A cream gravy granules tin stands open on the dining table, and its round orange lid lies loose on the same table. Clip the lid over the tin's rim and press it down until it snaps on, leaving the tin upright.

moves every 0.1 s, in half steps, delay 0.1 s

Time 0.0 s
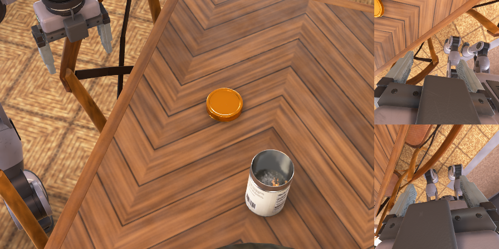C556 R393684346500600501411500454094e321642344 L456686413500600500411499455094e458651481

hold
L511504503500498498500
L527510508497494497500e503516512
L546518513495490497500e499518523
L562526518493488496500e491516531
L575532523492486492500e493526532
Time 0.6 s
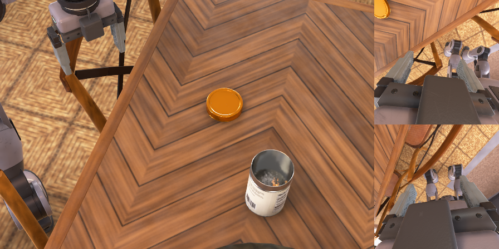C556 R393684346500600501411500454094e321642344 L464689415501600497414500450094e459654484

L582534525491482490500e501540531
L587536526491482490500e502542526
L587538526491482490500e498534525
L585542527491482490500e491518523
L584544525491482490500
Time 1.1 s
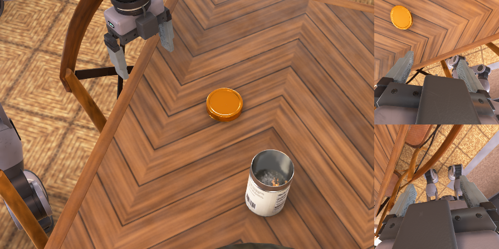C556 R393684346500600501411500454094e321642344 L487700422510599489423501436094e458664492

L582546525491482490500
L580550526492482492500
L578554524492482492500
L574558523491482490500
L569564520491480490500
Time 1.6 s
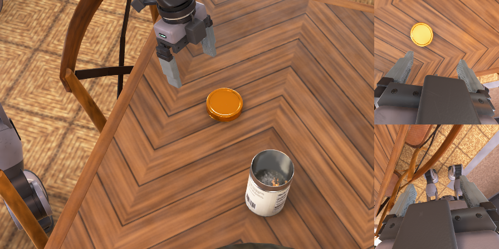C556 R393684346500600501411500454094e321642344 L507713428519597485434501425094e457666496

L562570518489480490500
L546570513492486492500
L531564511
L518550506500498498500
L507536502
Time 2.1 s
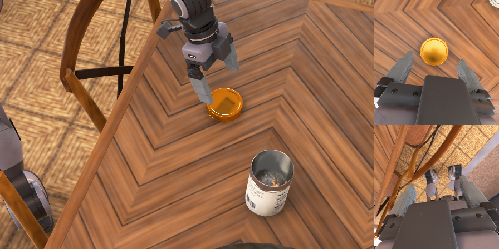C556 R393684346500600501411500454094e321642344 L522733433528594482445500416094e458669495

L502522501
hold
L500502500
hold
hold
L500506500
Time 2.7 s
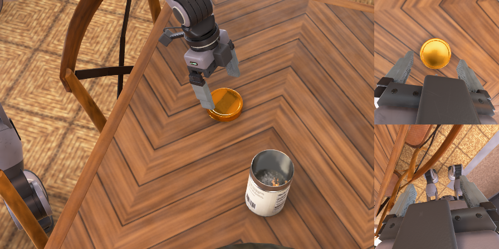C556 R393684346500600501411500454094e321642344 L522737433529594482445500416094e459670495

L504518499
L506528499
L507532496
L509532494498498500500
L509530496
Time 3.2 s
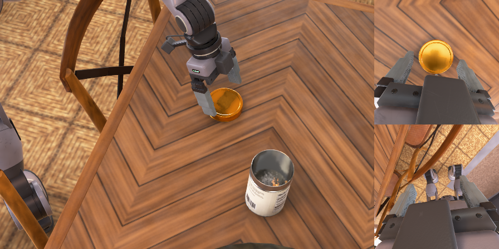C556 R393684346500600501411500454094e321642344 L524743432528594482445500416094e461672493

L507524496
L505518497
L503510497
L502504500
hold
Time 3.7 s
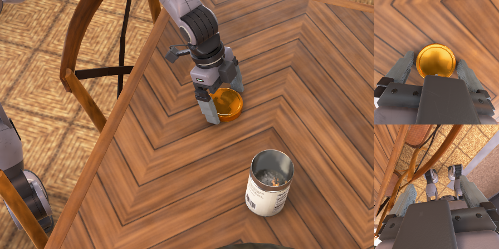C556 R393684346500600501411500454094e321642344 L526748431528594481446500416094e463675491

L500500500500500500467
hold
hold
hold
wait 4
L500482500
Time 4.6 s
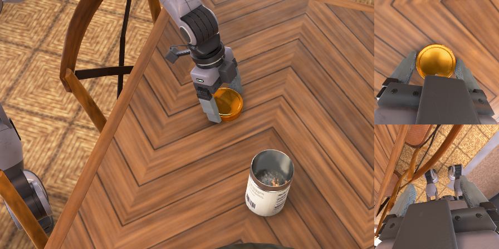C556 R393684346500600501411500454094e321642344 L526748431529594481446500416084e463675491

L501460498
L502438491500500498500
L504424483499500494500
L508416471496500493500
L511414460494500491500
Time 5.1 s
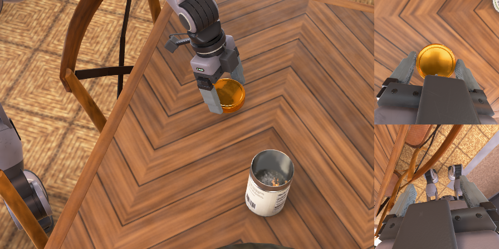C556 R393684346500600501411500454094e321642344 L526736429530593481446500416084e461673492

L514420449493500489500
L516426439493500489500
L518434430493500489500
L519442425493500489500
L522452421493498489500
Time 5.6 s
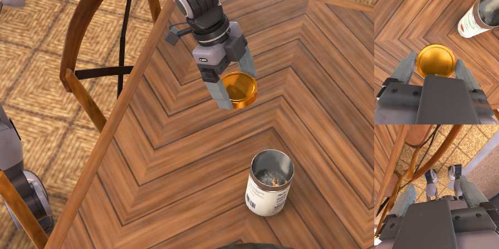C556 R392684346500600501411500454094e321642344 L530714414538589475445500416084e468681485

L523460414491498490500
L521472408493500489500
L521480407493500487500
L519490415493500489500
L515498433496500491500
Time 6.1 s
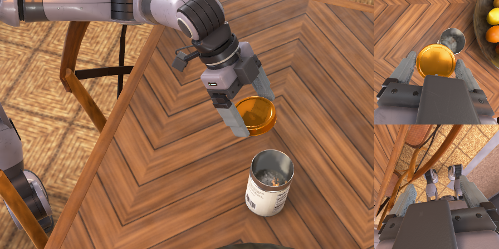C556 R393684346500600501411500454094e321642344 L535704390546583470446499416084e476699457

L511502452496500493500
L509504467
L504502483
L501502494500500498500
hold
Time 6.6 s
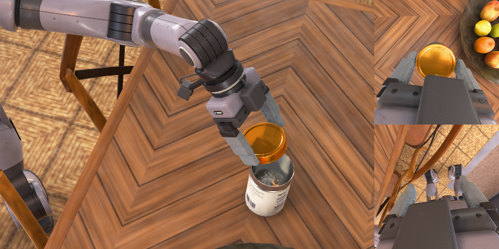C556 R393684346500600501411500454094e321642344 L538704378550580467446500416084e476700446

hold
L509512494
L516526488
L516534488e499506496
L512534491e500504502
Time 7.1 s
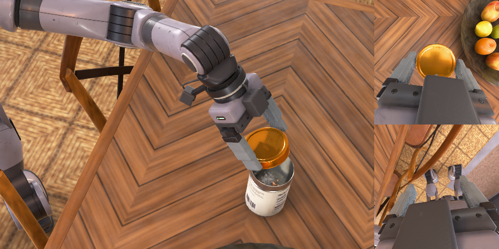C556 R393684346500600501411500454094e321642344 L539707376551580467446500416084e476701445

L507528496
L502524500
L501516498
L503510497
L505508497500500502500
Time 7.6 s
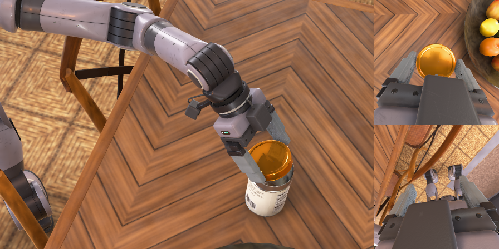C556 R393684346500600501411500454094e321642344 L541714375551580467446500416084e475702446

L507506494501500506500
L509504494504500507500
L507506496508500508500
L507508496509500512500
L505508497510500514500
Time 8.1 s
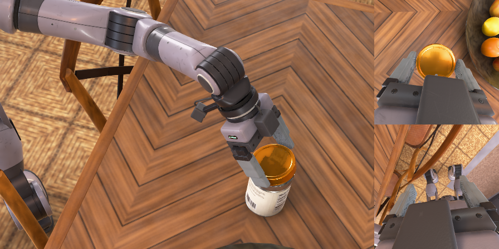C556 R392684346500600501411500454094e321642344 L543716374546584470446500416084e475701440

L503508497510500514500
L503510497510500516500
L503512497510500516500
L501510498510500514500
L498506500506500509500
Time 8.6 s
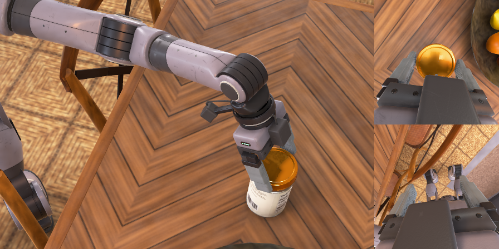C556 R392684346500600501411500454094e321642344 L544718373532592478445499416084e473693428

L499504502
L500504502502500500500
L500502500
hold
hold
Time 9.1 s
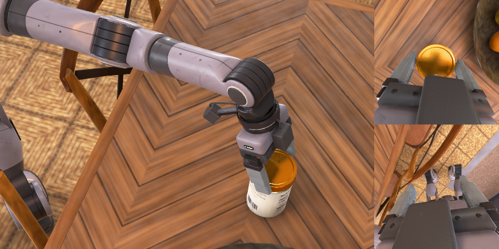C556 R393684346500600501411500454094e321642344 L544719373529594481445500416084e472690424

L500504500
L500510500
L500512502
L500516502
L500520502
L500522502
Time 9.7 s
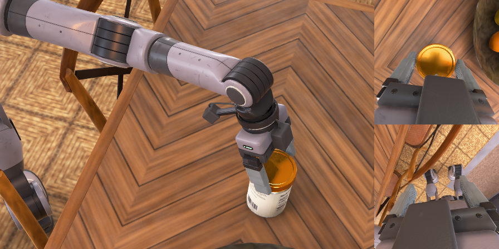C556 R392684346500600501411500454094e321642344 L544719373530593481445500416084e472691425

L500522502
hold
hold
L500512502503500503500
L500504502503500503510
L500502502
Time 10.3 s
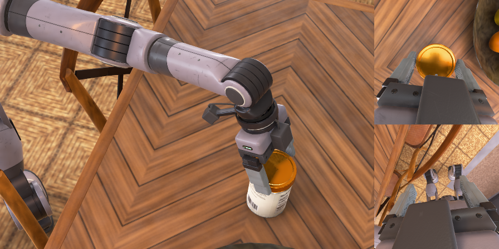C556 R392684346500600501411500454094e321642344 L544720373530593480446500416084e472691425

hold
hold
hold
hold
L498498500
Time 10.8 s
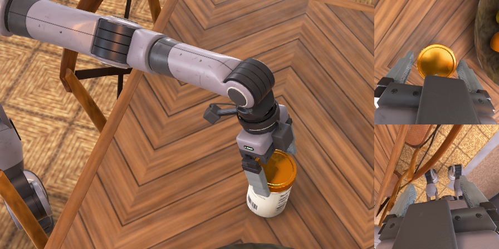C556 R393684346500600501411500454094e321642344 L544720374529594481446500416094e472691424

L496488501
L493474504
L487456507
L482444512
L480438513
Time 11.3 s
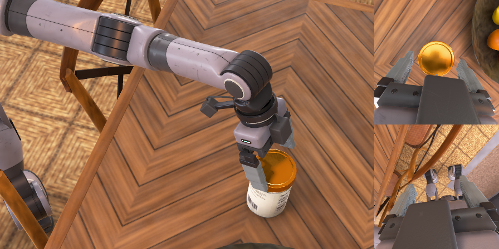C556 R393684346500600501411500454094e321642344 L542714374529594481446500416094e473689426

L482440511
L488454509
L491470506
L495486503
hold
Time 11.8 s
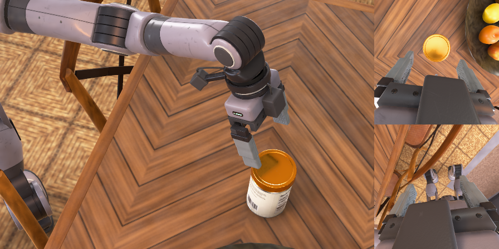C556 R393684346500600501411500454094e321642344 L538700377529594481445500416094e473685427

L500500500
hold
hold
hold
hold
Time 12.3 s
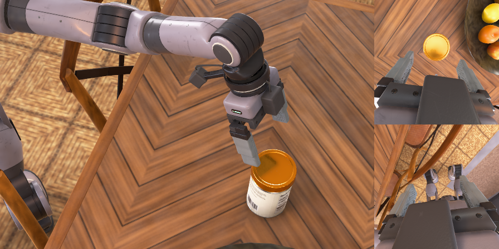C556 R393684346500600501411500454094e321642344 L538700378529594481445500416094e473685427

hold
hold
hold
hold
hold
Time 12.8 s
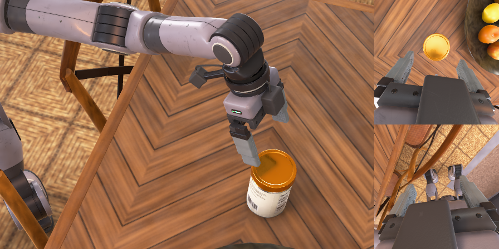C556 R393684346500600501411500454094e321642344 L538700377529594481445500416094e473685427

done
